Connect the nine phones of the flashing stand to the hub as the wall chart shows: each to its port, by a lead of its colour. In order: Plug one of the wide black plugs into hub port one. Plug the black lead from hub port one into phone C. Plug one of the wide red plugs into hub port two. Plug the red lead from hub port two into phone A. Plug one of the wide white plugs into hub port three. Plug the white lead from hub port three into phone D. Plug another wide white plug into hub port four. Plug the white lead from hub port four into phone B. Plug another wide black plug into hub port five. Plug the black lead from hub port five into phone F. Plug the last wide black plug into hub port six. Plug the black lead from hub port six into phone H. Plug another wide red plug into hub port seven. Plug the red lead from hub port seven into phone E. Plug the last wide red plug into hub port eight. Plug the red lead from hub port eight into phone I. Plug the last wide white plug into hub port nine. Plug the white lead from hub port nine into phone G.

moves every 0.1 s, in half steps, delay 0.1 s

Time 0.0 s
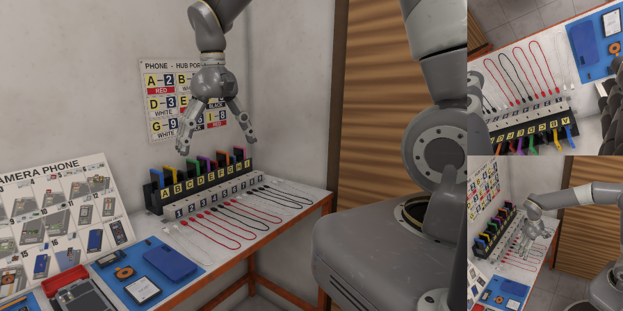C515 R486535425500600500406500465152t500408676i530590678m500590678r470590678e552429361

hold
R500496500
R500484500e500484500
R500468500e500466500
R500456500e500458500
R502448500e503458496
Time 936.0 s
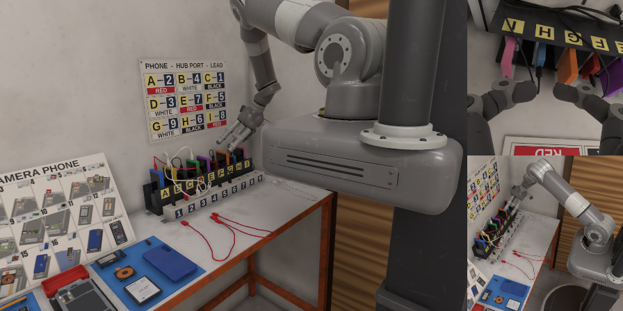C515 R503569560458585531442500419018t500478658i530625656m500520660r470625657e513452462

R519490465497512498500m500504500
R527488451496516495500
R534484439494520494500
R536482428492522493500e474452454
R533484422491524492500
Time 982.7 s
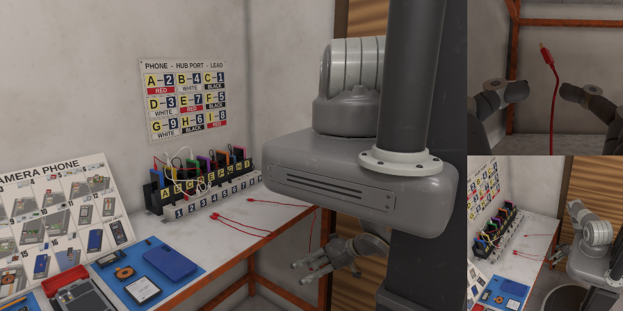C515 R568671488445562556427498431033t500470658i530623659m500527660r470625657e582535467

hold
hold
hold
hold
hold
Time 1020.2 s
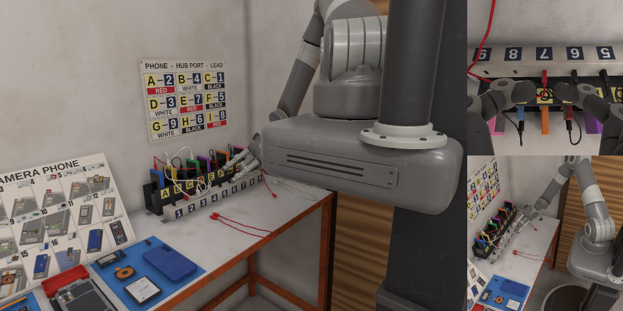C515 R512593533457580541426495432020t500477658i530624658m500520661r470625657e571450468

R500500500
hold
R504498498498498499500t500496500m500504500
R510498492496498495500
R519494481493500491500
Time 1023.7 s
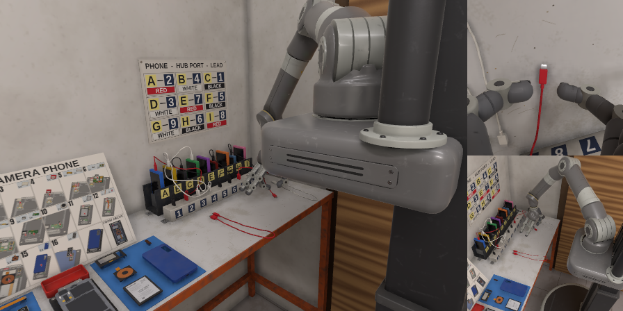C515 R535609519504599488406500465027t500474658i530624658m500524661r470625657e561461474

R500508500
hold
hold
hold
R500504500
R500510500
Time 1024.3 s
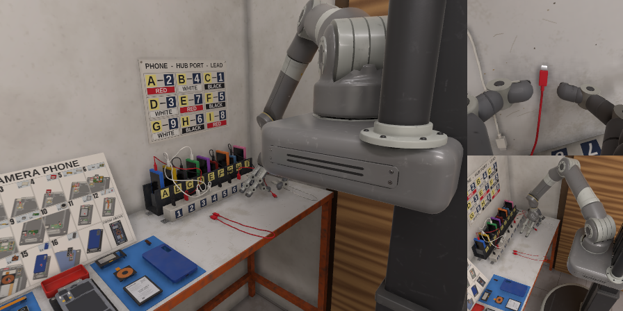C515 R535610519504599489406500465027t500474658i530624658m500524661r470625657e561463475

R500516500
R501520503
R499522502
R500522500
R500516500
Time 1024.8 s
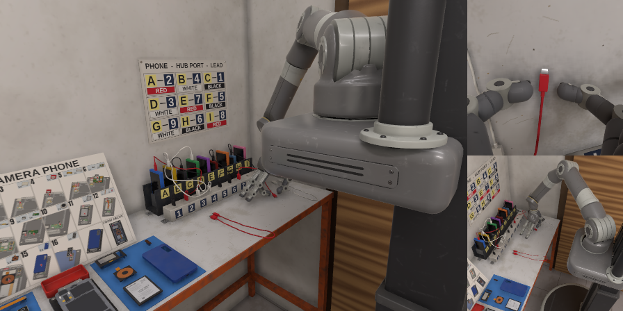C515 R535616520504599489406500465027t500474658i530624658m500524661r470625657e560467476

R500508500
R500504500
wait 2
Rt500506500m500496500
Rt500507500m500495500
Rm500495500
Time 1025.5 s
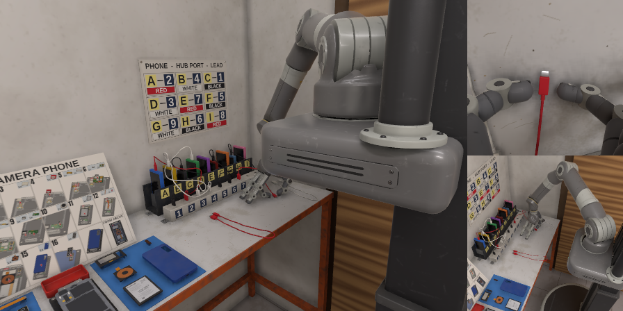C515 R535617520504599489406500465026t500474658i530624658m500524660r470625657e560469476

Rm500495500
Rt500502500m500495500
Rt500502500m500495500
Rt500503500m500495500
Rt500504500m500495500
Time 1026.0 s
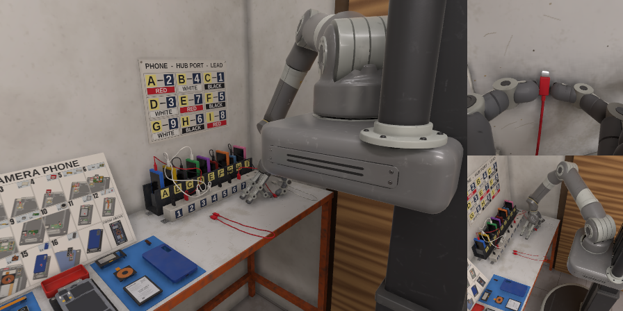C515 R535617520504599489406500465012t500481658i530624658m500516660r470625657e560469476

Rt500501500m500498500
Rt500503497i500499500m500493495r500497502
Rt500508494i500496504m500485490r500494505
Rt500513492i500492506m500479486r500493506
Rt500512493i500492506m500481488r500492506
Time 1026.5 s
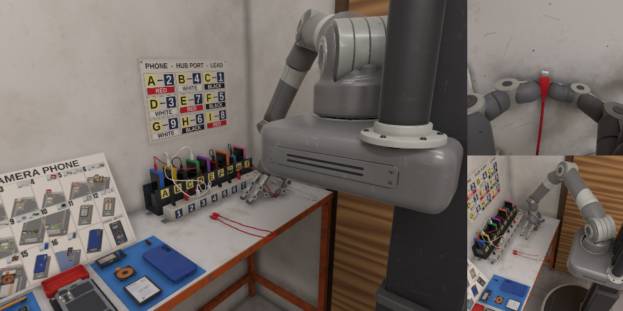C515 R535618520504599489406500465007t500483657i530621661m500513659r470623658e560469477

Rt500512494i500492506m500480489r500492506
Ri500492505r500492506
Ri500492505m500480488r500492506
Rt500512493i500492505
Ri500492505r500492506
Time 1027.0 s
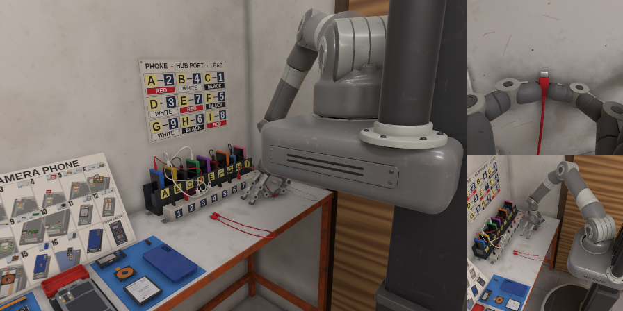C515 R534617520503599489406499465005t500483657i530610668m500512659r470619662e561469476

Ri500499501r500499501
Ri500512491r500511490
hold
Ri500512491r500511490
Ri500512490r500505496
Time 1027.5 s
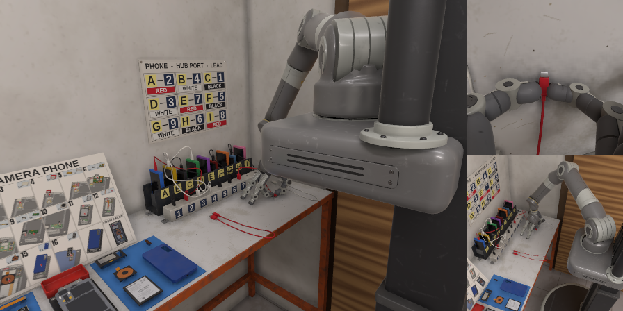C515 R535618520503599489406499465005t500483657i530616664m500512659r470625656e561469476

Ri500507494r500499501
Ri500502498r500496504
Rr500499500
hold
hold
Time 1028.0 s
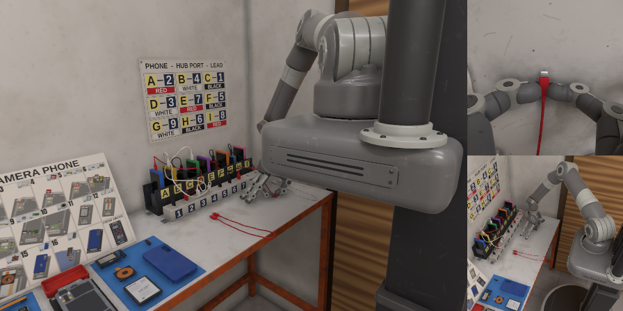C515 R535618520504599489406500465005t500483657i530625657m500512659r470624657e560469477

R500492500
R500484500
R500476500
R498470499e509478493
R500464500
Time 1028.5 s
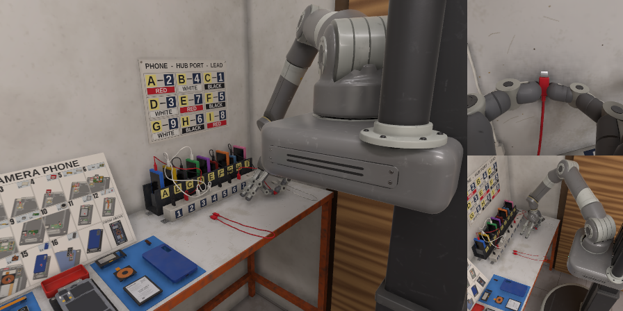C515 R535613520504599489406500465005t500483657i530625656m500512659r470624658e560466476

R501464498
R500476500
hold
hold
hold
